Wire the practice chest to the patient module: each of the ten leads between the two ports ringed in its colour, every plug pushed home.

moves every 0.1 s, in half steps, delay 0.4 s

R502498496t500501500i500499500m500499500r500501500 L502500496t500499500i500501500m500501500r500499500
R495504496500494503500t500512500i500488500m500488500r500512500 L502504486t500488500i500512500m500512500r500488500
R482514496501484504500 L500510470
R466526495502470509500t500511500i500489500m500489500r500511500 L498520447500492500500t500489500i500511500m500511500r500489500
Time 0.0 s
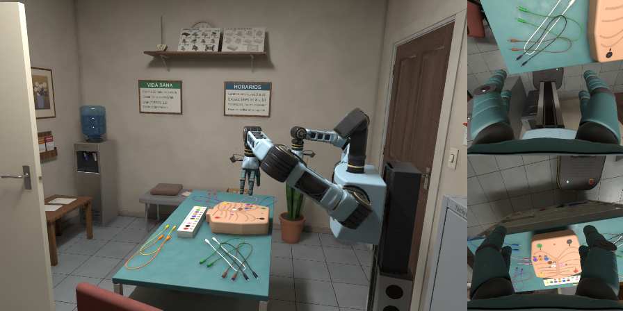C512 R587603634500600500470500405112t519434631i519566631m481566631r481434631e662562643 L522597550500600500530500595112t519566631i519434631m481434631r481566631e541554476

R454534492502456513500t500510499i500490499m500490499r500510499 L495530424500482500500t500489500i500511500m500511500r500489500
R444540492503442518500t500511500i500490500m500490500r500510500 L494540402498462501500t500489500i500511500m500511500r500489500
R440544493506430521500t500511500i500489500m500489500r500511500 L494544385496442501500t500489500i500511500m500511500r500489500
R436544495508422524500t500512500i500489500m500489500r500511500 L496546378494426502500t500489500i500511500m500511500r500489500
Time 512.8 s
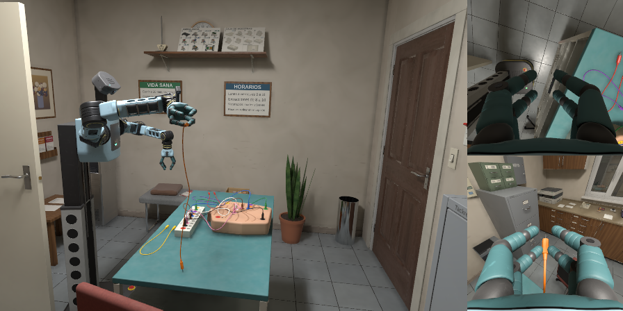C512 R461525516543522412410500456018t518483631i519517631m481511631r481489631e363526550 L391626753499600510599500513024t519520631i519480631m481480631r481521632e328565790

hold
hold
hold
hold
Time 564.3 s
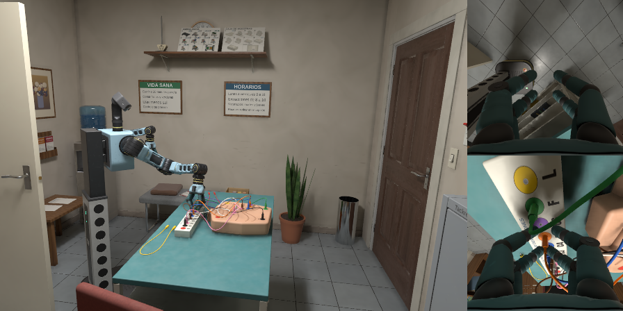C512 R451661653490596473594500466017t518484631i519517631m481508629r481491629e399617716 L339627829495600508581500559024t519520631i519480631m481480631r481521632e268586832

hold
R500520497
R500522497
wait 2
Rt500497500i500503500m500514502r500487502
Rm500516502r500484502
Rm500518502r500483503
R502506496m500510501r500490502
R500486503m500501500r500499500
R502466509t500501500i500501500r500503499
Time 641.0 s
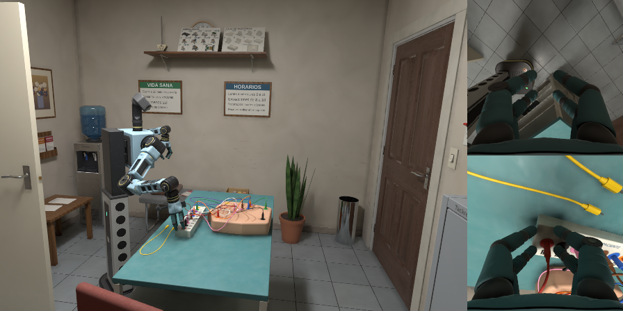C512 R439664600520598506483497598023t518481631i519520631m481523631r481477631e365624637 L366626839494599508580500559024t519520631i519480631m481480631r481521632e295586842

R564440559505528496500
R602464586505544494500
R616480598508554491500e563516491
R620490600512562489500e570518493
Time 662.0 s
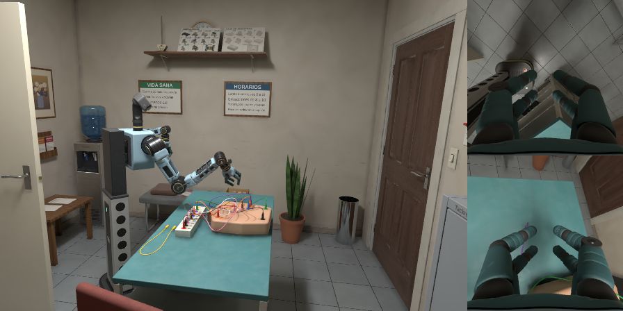C512 R507640715543574551589474463024t518480631i519520631m481520631r481480631e419640694 L366627840494600508580500559024t519520631i519480631m481480631r481521632e294585842

R500548510
R501526504
hold
R500502500
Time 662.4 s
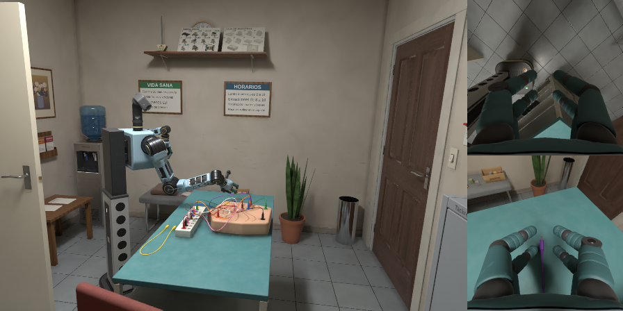C512 R505656721546555569584497446024t518480631i519520631m481520631r481480631e407643701 L366627840494600508580500559024t519520631i519480631m481480631r481521632e294585842

hold
hold
R502514506503502498500
R505528514506504495500
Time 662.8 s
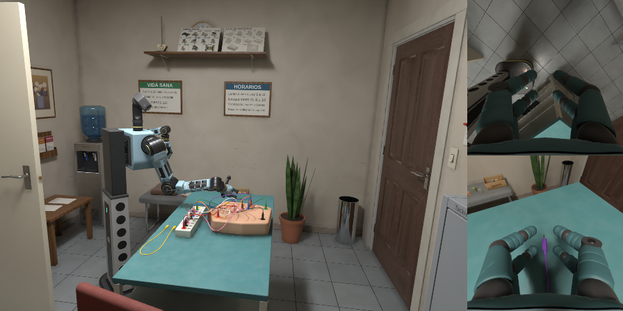C512 R505662722547553571583501444024t518480631i519520631m481520631r481480631e405644702 L366627840494600508580500559024t519520631i519480631m481480631r481521632e294585842

R506540515510504493500
R507542512508506491500
R503536508
R502526503505504496500
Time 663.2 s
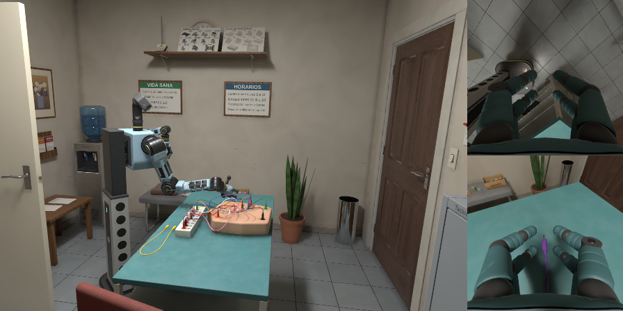C512 R505662723547553571583500444024t518480631i519520631m481520631r481480631e405644702 L366627840494600508580500559024t519520631i519480631m481480631r481521632e294585842

R500514500
hold
hold
hold
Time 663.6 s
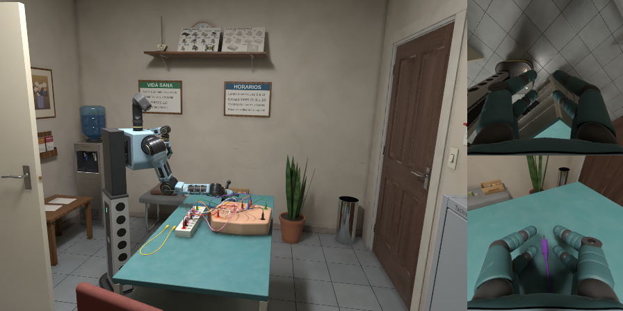C512 R506670726552547572581500442024t518480631i519520631m481520631r481480631e403644703 L366627840494600508580500559024t519520631i519480631m481480631r481521632e294585842

R499502498t500505500i500494500m500495500r500506500
R499500498
Rm500495500
Rt500505500i500494500m500495500r500507499
Rt500505500i500494500m500495500r500507499
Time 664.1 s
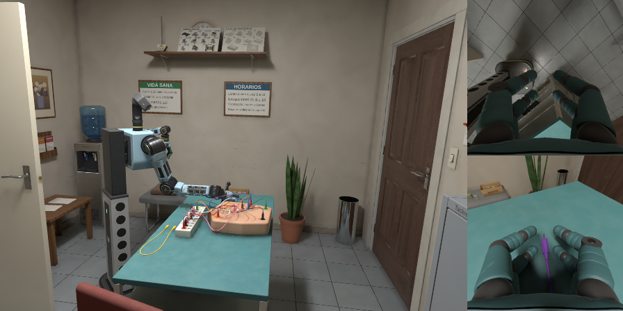C512 R507671726552545572581500441024t518480631i519520631m481520631r481480631e403644703 L366627840494600508580500559024t519520631i519480631m481480631r481521632e294585842

Ri500494500m500495500
Rt500505500i500494500m500495500r500506500
Rt500505500i500494500m500499500r500501500
Rt500505500
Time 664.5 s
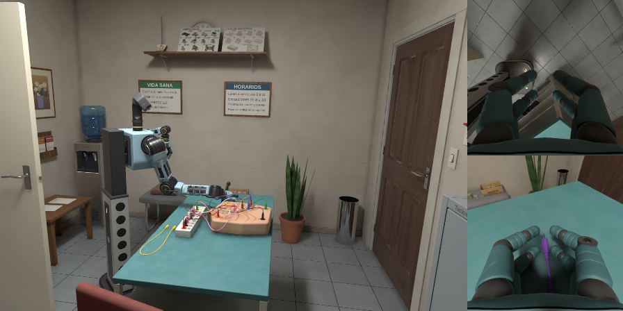C512 R506671726552545572581500441013t518485631i519514631m481515631r481484632e403644703 L366627840494600508580500559024t519520631i519480631m481480631r481521632e294585842

Rt500493500i500510500m500492497r500508497
Rt500491500i500509499m500484493r500515493
Ri500509499m500485493
hold
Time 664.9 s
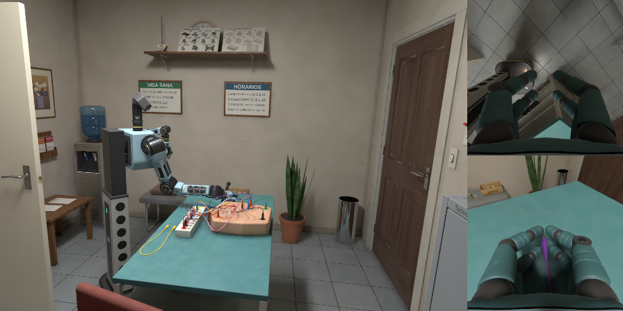C512 R506671726552545572581500441000t518491631i519507631m481513632r481488632e403644703 L366627840494600508580500559024t519520631i519480631m481480631r481521632e294585842

hold
hold
hold
hold
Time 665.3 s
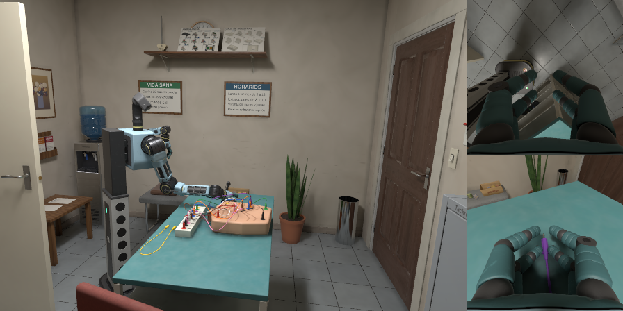C512 R507671726552545572581500441013t518485631i519514631m481511631r481489631e403644703 L366627840494600508580500559024t519520631i519480631m481480631r481521632e294585842

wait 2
R499484498499500498500
R497466500495498496500
R494446502485492486500e498498507
R492436506472484476500e495500504
R489430508459476465500
R486428511451472461500
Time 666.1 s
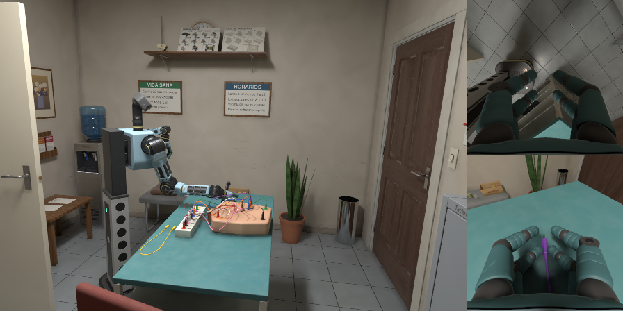C512 R506671726552545572581500441017t518483631i519516631m481511631r481489631e403644703 L366627840494600508580500559024t519520631i519480631m481480631r481521632e294585842

R483430510445468459500
R482434509443464457500
R483438508443460460500
R483442508444458462500
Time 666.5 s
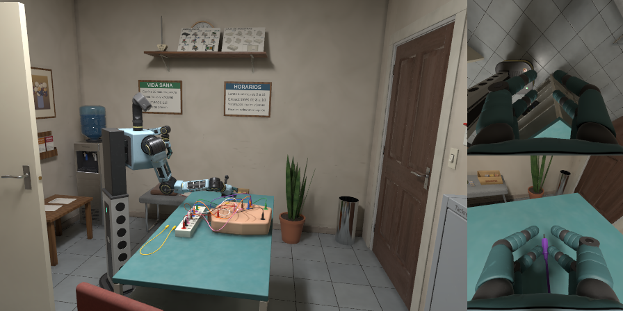C512 R505661727553550569584481449017t518483631i519516631m481511631r481489631e402644703 L366627840494600508580500559024t519520631i519480631m481480631r481521632e294585842

R483444508443458463500
R482446506444456465500
R482446503442454466500
R481446502444452469500e551488457
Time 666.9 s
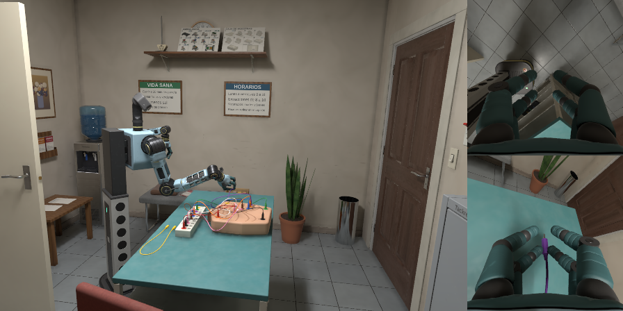C512 R502649729553559561582447480017t518483631i519516631m481511631r481489631e403645698 L366627840494600508580500559024t519520631i519480631m481480631r481521632e294585842

R478446501443450470500
R475444504445450473500
R471446504448452477500
R466450505453454480500
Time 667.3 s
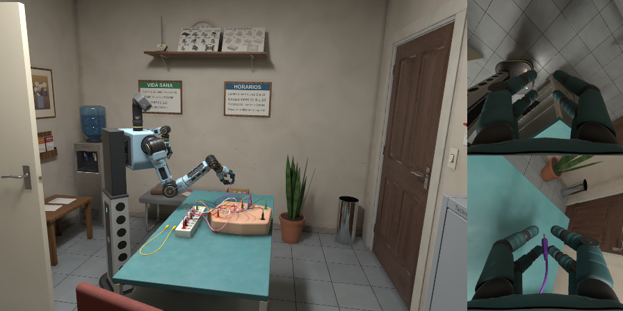C512 R500640730552567553570431518017t518483631i519516631m481511631r481489631e409645689 L366627840494600508580500559024t519520631i519480631m481480631r481521632e294585842

R462460509458458484500
R460474510465464486500
R460486510473472490500
R464494509481480494500
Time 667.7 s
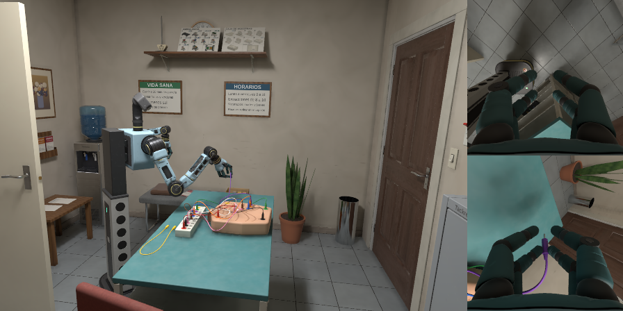C512 R496631730551575543546435560017t518483631i519516631m481511631r481489631e419641682 L366627840494600508580500559024t519520631i519480631m481480631r481521632e294586842

R476498505489488498500
hold
hold
hold
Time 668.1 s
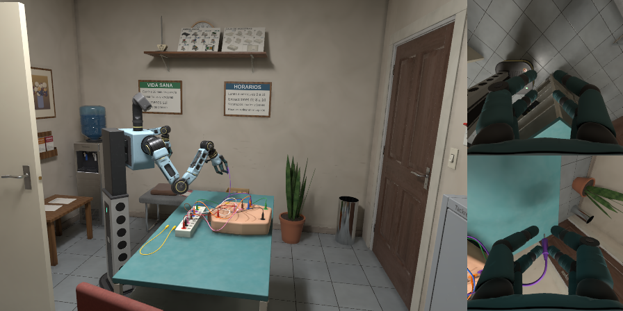C512 R488625732549580534519451585017t518483631i519516631m481511631r481489631e425638678 L366627840494600508580500559024t519520631i519480631m481480631r481521632e294586842

hold
hold
hold
B498501494
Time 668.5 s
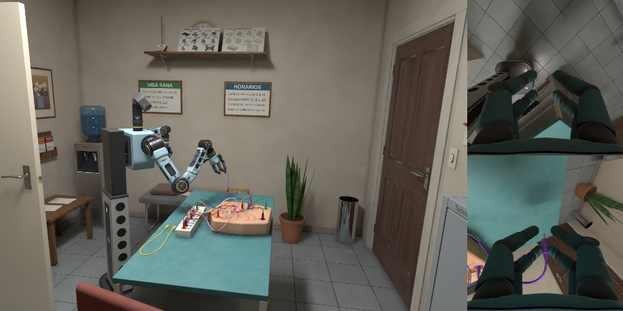C512 R485625733548581533515456588017t518483631i519516631m481511631r481489631e426637677 L366627840494600508580500559024t519520631i519480631m481480631r481521632e294586842

B495503482
B491506467
B487508454
B483510442
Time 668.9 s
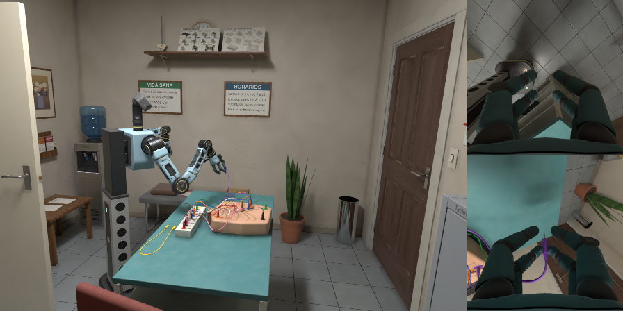C512 R485625733548581533515456588017t518483631i519516631m481511631r481489631e426637677 L366627840494600508580500559024t519520631i519480631m481480631r481521632e294586842

B481512434
B479514428
B479514426
B479514427
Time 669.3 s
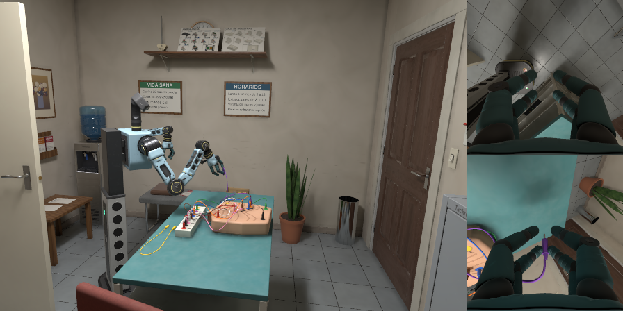C512 R482625720550581529522456587017t518483631i519516631m481511631r481489631e417637669 L373627837495600509585500552024t519520631i519480631m481480631r481521632e301585845

B481513432
B483511439
B486509449
R500500500 B489507462
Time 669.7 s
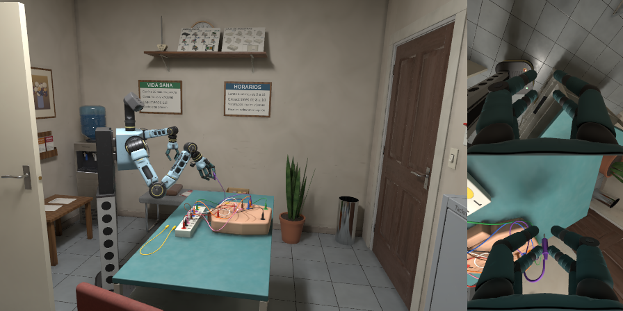C512 R471625694555581519538456581017t518483631i519516631m481511631r481489631e395637654 L384626828497600509593500536024t519520631i519480631m481480631r481521632e317585850

B493504476
hold
hold
hold
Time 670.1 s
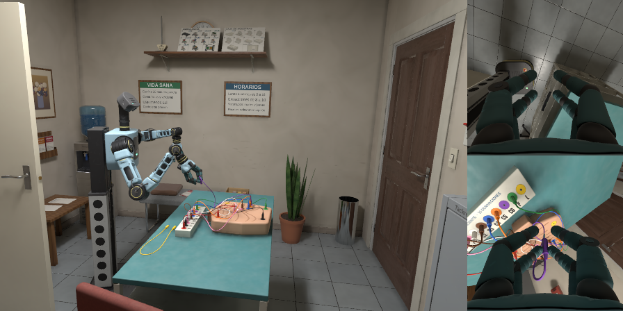C512 R452625667558581507554455572017t518483631i519516631m481511631r481489631e373637645 L395627817499600510599500516024t519520631i519480631m481480631r481521632e333586852

hold
hold
R496500498
R495516496498498501500
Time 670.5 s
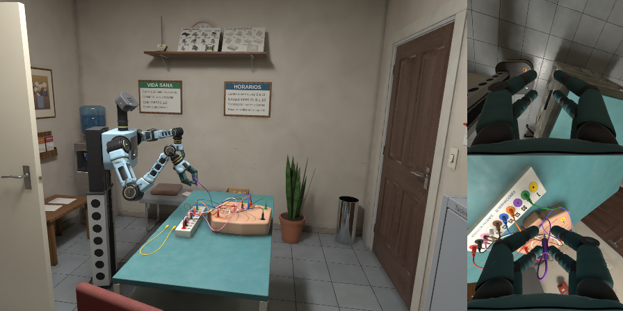C512 R447624662558581505557456569017t518483631i519516631m481511631r481489631e368637643 L397627814499600510599500511024t519520631i519480631m481480631r481521632e337586852

R494536495496496501500
R492552493485484504500
R492562493472470506500
R493568490460456510500
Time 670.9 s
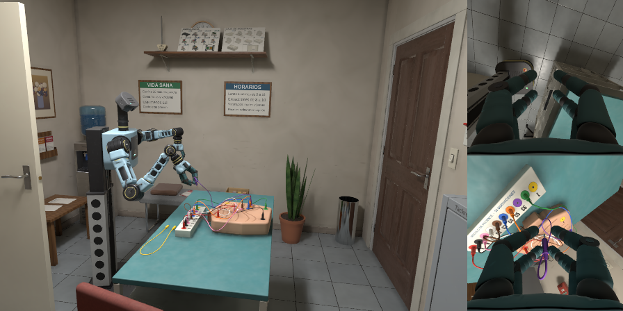C512 R448625662558581505557456569017t518483631i519516631m481511631r481489631e368637643 L397627814499600510599500511024t519520631i519480631m481480631r481521632e336585852

R494572489452448513500
R494572489454446515500
R496568491459450515500
R494566492471462512500
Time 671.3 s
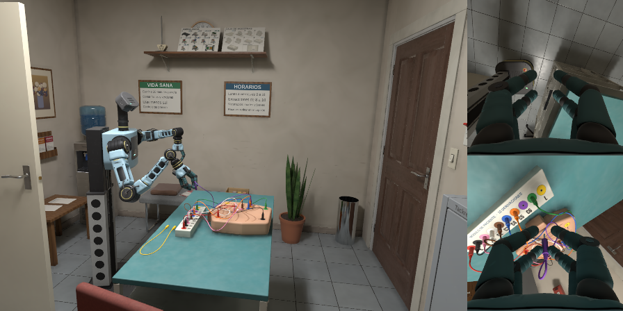C512 R447633661556583503551463577017t518483631i519516631m481511631r481489631e363638640 L397627814499600510599500511024t519520631i519480631m481480631r481521632e336586852

R495562494480476507500
R498552497491488504500
R497540500
R497522500
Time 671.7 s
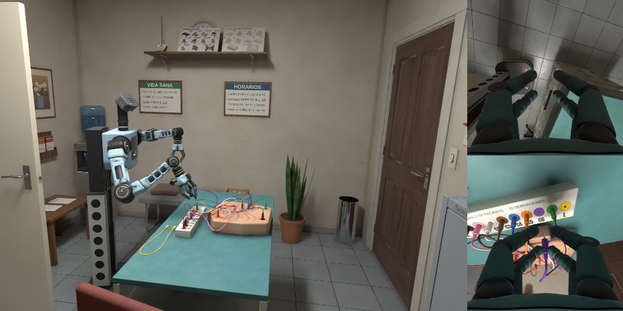C512 R446644659550587496528488595017t518483631i519516631m481511631r481489631e359635632 L397627814499600510599500511024t519520631i519480631m481480631r481521632e336586852

hold
hold
hold
R499500498
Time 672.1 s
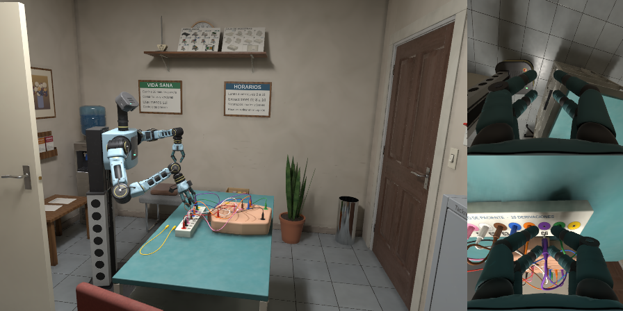C512 R446656658546589493514500599017t518483631i519516631m481511631r481489631e357634630 L397627814499600510599500511024t519520631i519480631m481480631r481521632e336586852

R499504498504500499500
R500508497509500498500e488508507
R499510496513500498500
R499512496
R498510497
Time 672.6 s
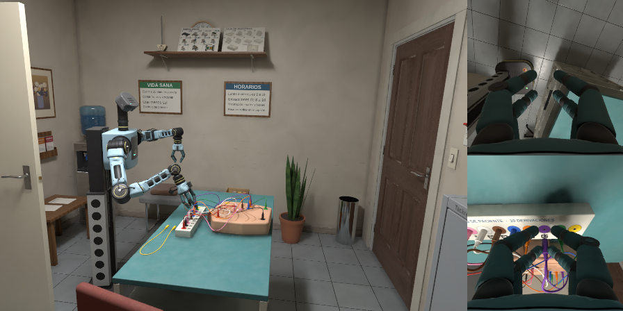C512 R446657658546589493514500599017t518483631i519516631m481511631r481489631e356635629 L397627814499600510599500511024t519520631i519480631m481480631r481521632e336586852

R499510498
hold
R497506500
R497506500
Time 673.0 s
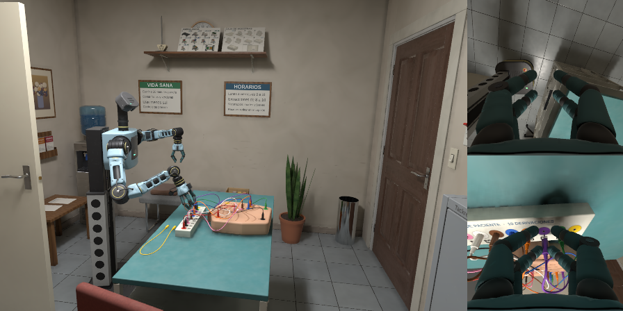C512 R446659658547588499514494599017t518483631i519516631m481511631r481489631e354636630 L397627814499600510599500511024t519520631i519480631m481480631r481521632e336585852

hold
hold
hold
R500504500
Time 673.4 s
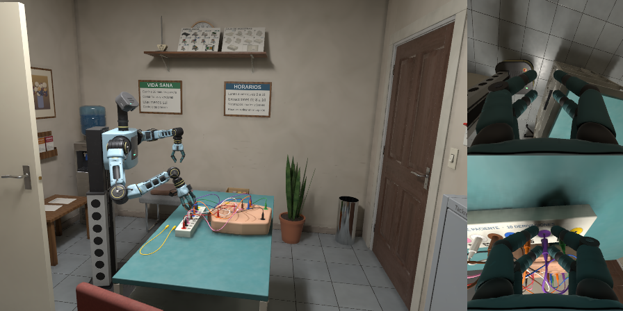C512 R446660658547588499514494599017t518483631i519516631m481511631r481489631e353636630 L397627814499600510599500511024t519520631i519480631m481480631r481521632e336585852

R500506500
R499508498
R497510500501500502500
R499510498
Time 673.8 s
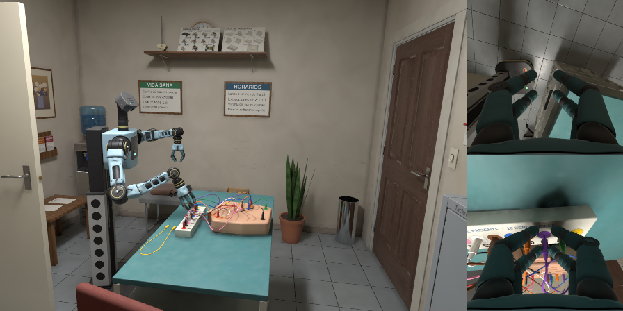C512 R446661658547588499514494599017t518483631i519516631m481511631r481489631e353636630 L397627814499600510599500511024t519520631i519480631m481480631r481521632e336585852

R500512500
hold
hold
Rt501499500
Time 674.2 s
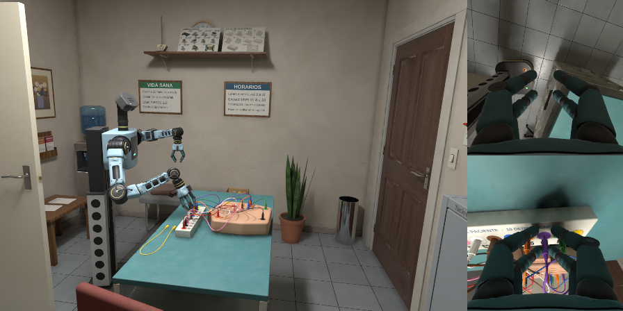C512 R446661658547588499514494599017t518483631i519516631m481511631r481489631e353636630 L397627814499600510599500511024t519520631i519480631m481480631r481521632e336585852

hold
Rt502499501
Rt502498501
Rt501499501m500490496r500510496
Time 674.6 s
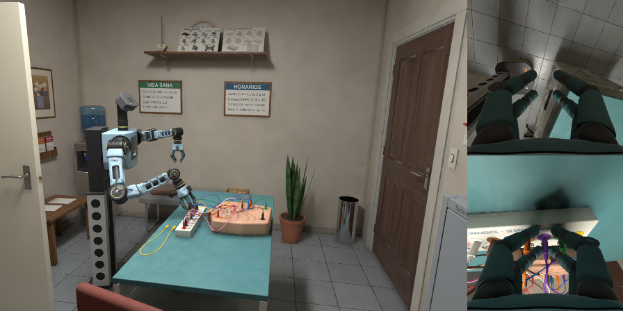C512 R446662658547588499514494599017t518484631i519516631m481511631r481489631e353636631 L397627814499600510599500511024t519520631i519480631m481480631r481521632e336586852

R497504500t500499500m500496499r500504499
R496502498i500501500m500501500r500499500
R497500500t500496500i500504500m500503500r500497500
R499496498i500503500m500503500
R500492500502500506500r500498500
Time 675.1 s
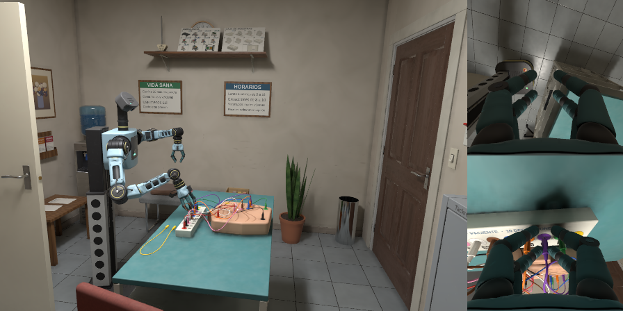C512 R446662658547588499514494599017t519484631i519516631m481511631r481489631e353636631 L397627814499600510599500511024t519520631i519480631m481480631r481521632e336585852

R502486499503500510500m500503500r500497500
R502484499502500516500t500501500m500504500r500494500
R502482499503500518500t500501500m500504500
R502482499503500518500
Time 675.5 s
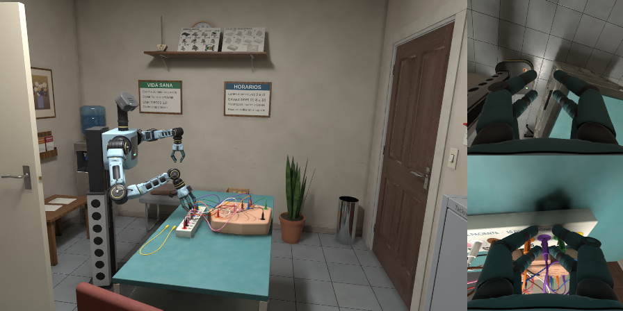C512 R446662658546589499514494599021t519481631i519519631m481514631r481487631e353636630 L397627814499600510599500511024t519520631i519480631m481480631r481521632e336586852

R502484499503500518500m500502500
hold
hold
R499498498
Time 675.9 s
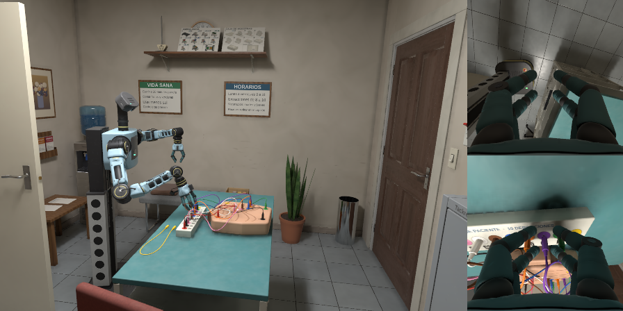C512 R446660658539592500515493599023t519481631i519519631m481518631r481482631e358635631 L397627814499600510599500511024t519520631i519480631m481480631r481521632e336585852

hold
hold
hold
hold
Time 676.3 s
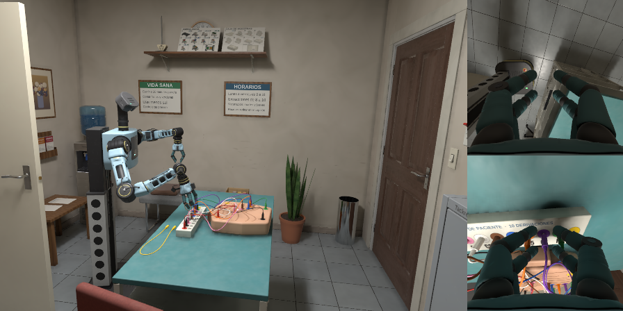C512 R447658658532595502515493599022t519481631i519519631m481519631r481480631e362634632 L397627814499600510599500511024t519520631i519480631m481480631r481521632e336585852

hold
R499500498
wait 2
Rt500502500i500497500m500486497r500514497
hold
Rt500502500i500498500m500486497r500514497
Rm500491498r500509498
Rm500488497r500511497
Rm500486496r500514496
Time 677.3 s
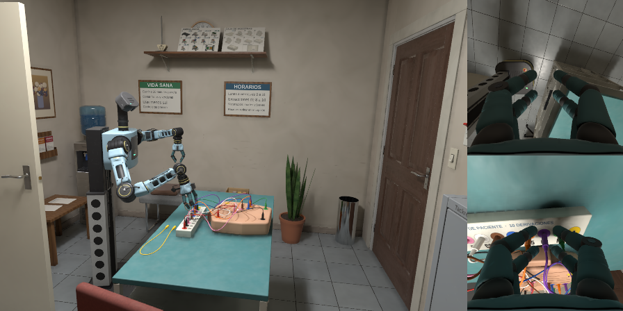C512 R447658658532595502516493599021t519482631i519518631m481515630r481485630e363634632 L397627814499600510599500511024t519520631i519480631m481480631r481521632e336585852

Rm500485494r500515494
Rm500482491r500517492
Rm500481490r500519490
hold
hold
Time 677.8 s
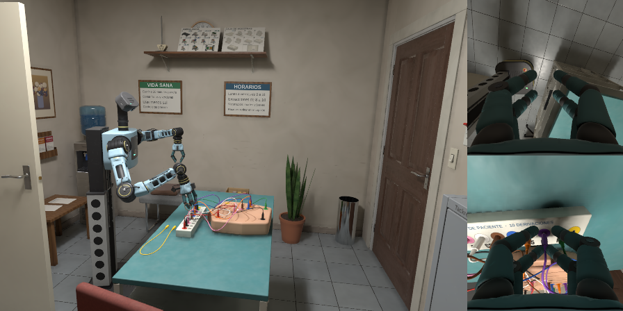C512 R447658658532595502516493599018t519483631i519517631m481508631r481491631e363634632 L397627814499600510599500511024t519520631i519480631m481480631r481521632e336585852

hold
R497502500
R497508500
R497514500
R499520498
R499526498
R502530499
R502532499m500493496r500507496
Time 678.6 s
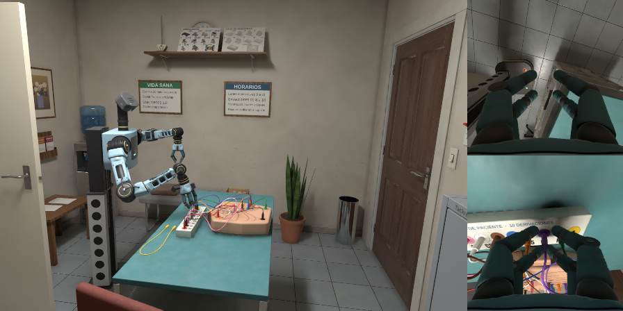C512 R447658658532595502516493599018t519483631i519517631m481508631r481491631e362634632 L397627814499600510599500511024t519520631i519480631m481480631r481521632e336585852

R500530497m500488494r500511494
R499524498501498504500m500483491r500515493
Rm500481490r500516493
Rr500515494
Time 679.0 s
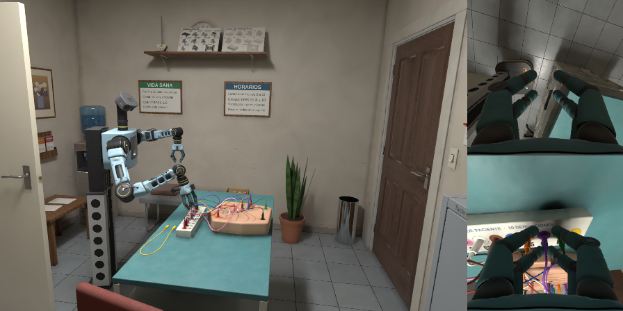C512 R447660658533594501516493599018t519483631i519517631m481509631r481492630e362634632 L397627814499600510599500511024t519520631i519480631m481480631r481521632e336585852

Rr500514495
hold
hold
R499520498
R499522498
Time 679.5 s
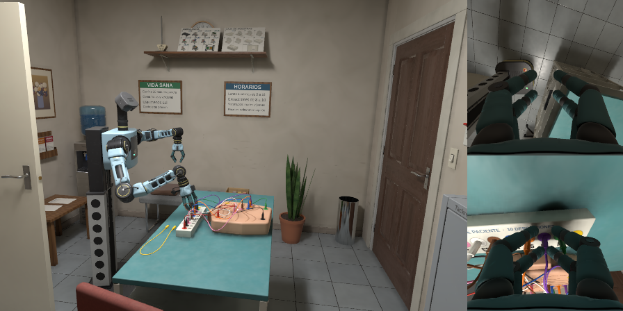C512 R447661658533594502515493599018t519483631i519517631m481509630r481492629e361634632 L397627814499600510599500511024t519520631i519480631m481480631r481521632e337586852

hold
R499522498
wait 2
R499512498500500503500t500497500i500503500m500513502r500486502
R497504500m500515502r500483503
R497502500501498502500m500517502r500481503
R497492500r500485502
R492478499m500510501
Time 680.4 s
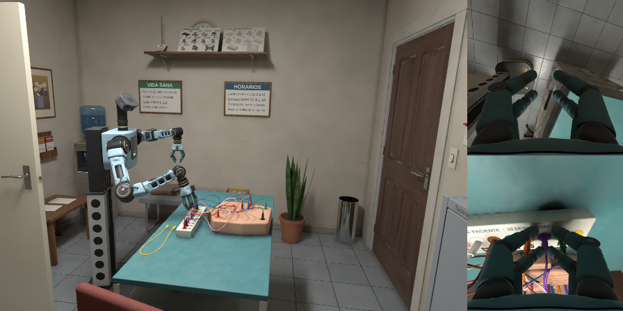C512 R447661658534594501515493599018t519483631i519517631m481509629r481492629e361634632 L397627814499600510599500511024t519520631i519480631m481480631r481521632e337586852

R487460500500500500500r500489501
R480434500r500492501
R472414503503504500500m500500501r500495501
R454414509512520503500m500495500r500505500e512484486
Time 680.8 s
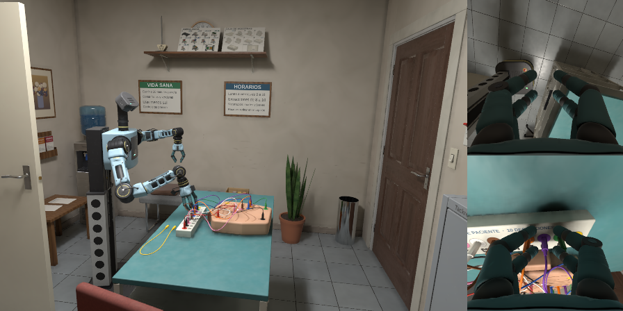C512 R446661658533594502514493599023t519480631i519520631m481521631r481480631e361634631 L397627814499600510599500511024t519520631i519480631m481480631r481521632e336586852

R442426516524540509500m500493500r500508500e505480476
R439444518535556514500r500508499e497478470
R444458519540566517500e494478469
R450468517543572521500e492478469
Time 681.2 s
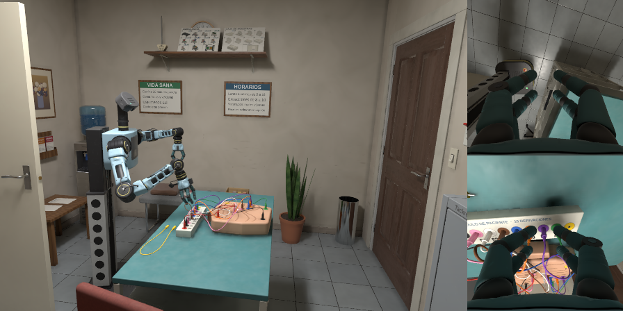C512 R443649659533594502516492598024t519480631i519520631m481526632r481471632e362633630 L398627814499600510599500511024t519520631i519480631m481480631r481521632e336585852

R455472516542574526500r500502500e493474468
R458474517540574527500e491470464
R461474514540572530500e490466463
R461474511538572531500e486464461
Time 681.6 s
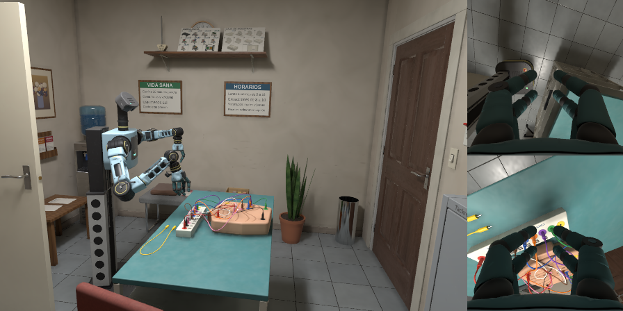C512 R434640662529595510544478587024t519480631i519520631m481520631r481478631e362629625 L397627814499600510599500511024t519520631i519480631m481480631r481521632e336585852

R460474510535572534500e482458459
R460476510533570535500e477452455
R462478509531564534500e474446455
R465480506527556532500e473446458
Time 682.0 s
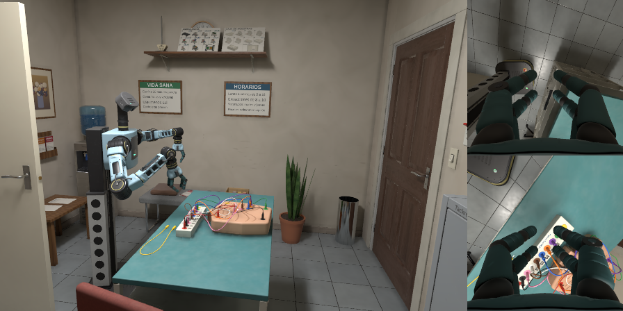C512 R426635665521595523583471547024t519480631i519520631m481520631r481480631e360624619 L397627814499600510599500511024t519520631i519480631m481480631r481521632e336586852

R466482505522548529500e478462471
R469484506515536524500
R474488505512526519500
R484492502506516511500
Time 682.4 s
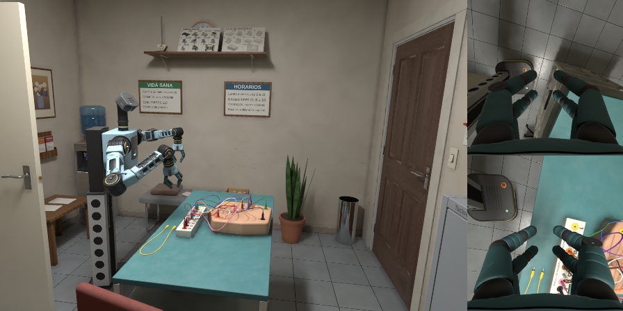C512 R419631667513593535599484503024t519480631i519520631m481520631r481480631e356616612 L397627814499600510599500511024t519520631i519480631m481480631r481521632e336585852

R490496500504508505500
hold
hold
hold
